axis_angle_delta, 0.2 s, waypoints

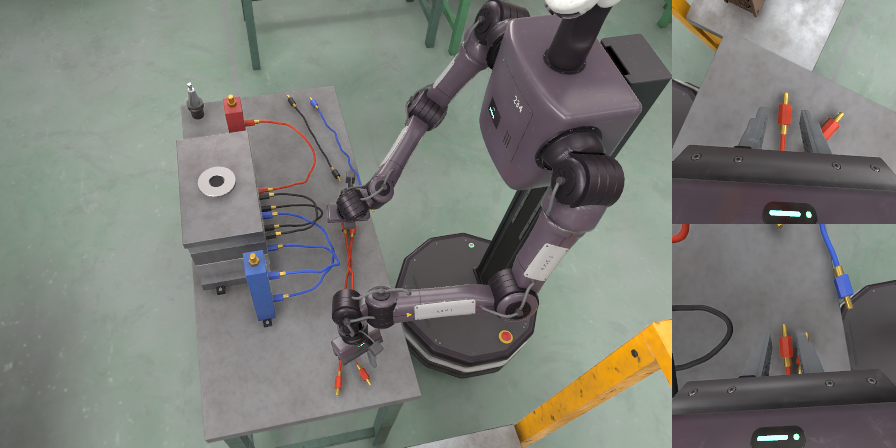R 453 -91 49, -1 -42 -91, -100 9 -3, 29. L 492 344 49, -15 39 -91, 93 36 0, 38. Base. Camera 655 725 1348, -11 -52 -85, -98 19 1

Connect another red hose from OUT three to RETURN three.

right position: -0.1 -0.5 -2.0; rotation: -0.15 -0.68 0.72 2.1; gripper: 2.3
left position: 0.0 0.0 -2.0; rotation: 0.65 -0.06 -0.76 0.4
base: 0.0 0.0 0.0
